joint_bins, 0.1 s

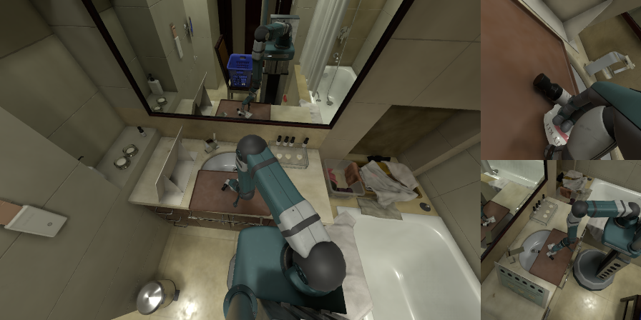R joints -35 74 111 -48 -18, 450 275 800, 21 -8 -97, 65 75 8, 28, tips 12 27 123, 21 70 126, 4 71 125. Torso joints 813. Base. Head 8 55. Camera 11 182 1755, 57 8 -82, 14 -99 0

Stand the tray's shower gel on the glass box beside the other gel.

127 127 130 128 134 108 129 127 128 128 128 128 128 128 128 128 128 128 128 128 128
